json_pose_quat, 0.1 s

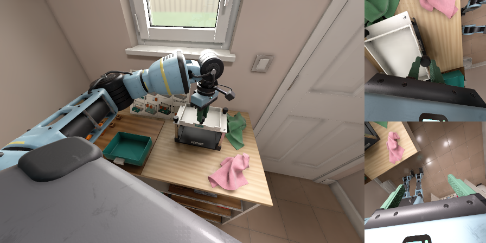R 350 -288 458, 1 1 -100, 0 -100 -1, 110. L 532 139 236, -1 0 -100, -96 29 1, 25. Base. Head 27 44. Camera 152 38 582, 64 33 -70, 46 -89 0
{"right": {"position": [0.350, -0.288, 0.458], "rotation": [0.003, -1.000, 0.000, -0.003], "gripper": 0.110}, "left": {"position": [0.532, 0.139, 0.236], "rotation": [0.003, 0.596, -0.803, -0.001], "gripper": 0.025}, "base": [0.000, 0.000, 0.000], "head": [0.477, 0.770]}

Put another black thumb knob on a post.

{"right": {"position": [0.350, -0.289, 0.458]}, "left": {"position": [0.555, 0.092, 0.246], "rotation": [0.001, 0.700, -0.715, 0.004], "gripper": 0.001}}
